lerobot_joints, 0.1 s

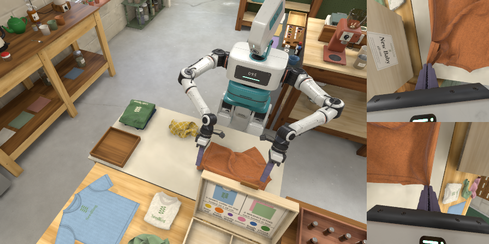R joints 97 21 -107 74 -107 59 -31, 681 -116 902, 52 2 -85, 85 3 52, 3. L joints 102 39 -102 81 -99 61 -43, 672 220 970, 52 -8 -85, -85 -3 -52, 3. Torso joints 326. Base. Camera 1304 68 2018, -59 -26 -76, -40 91 0
{"right_j1.pos": 96.8, "right_j2.pos": 21.2, "right_j3.pos": -106.7, "right_j4.pos": 73.9, "right_j5.pos": -107.0, "right_j6.pos": 59.4, "right_j7.pos": -31.0, "right_grip.pos": 2, "left_j1.pos": 102.5, "left_j2.pos": 38.9, "left_j3.pos": -102.4, "left_j4.pos": 81.2, "left_j5.pos": -98.8, "left_j6.pos": 61.0, "left_j7.pos": -43.3, "left_grip.pos": 2, "t1.pos": 326.3, "forward.pos": 0.0, "left.pos": 0.0, "turn_left.pos": 0.0}

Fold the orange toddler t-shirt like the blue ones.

{"right_j1.pos": 95.8, "right_j2.pos": 20.0, "right_j3.pos": -106.8, "right_j4.pos": 71.6, "right_j5.pos": -108.4, "right_j6.pos": 57.6, "right_j7.pos": -31.0, "right_grip.pos": 3, "left_j1.pos": 101.5, "left_j2.pos": 37.4, "left_j3.pos": -102.5, "left_j4.pos": 79.4, "left_j5.pos": -100.4, "left_j6.pos": 59.2, "left_j7.pos": -42.9, "left_grip.pos": 3, "t1.pos": 326.4, "forward.pos": -0.2, "left.pos": 0.0, "turn_left.pos": 0.0}
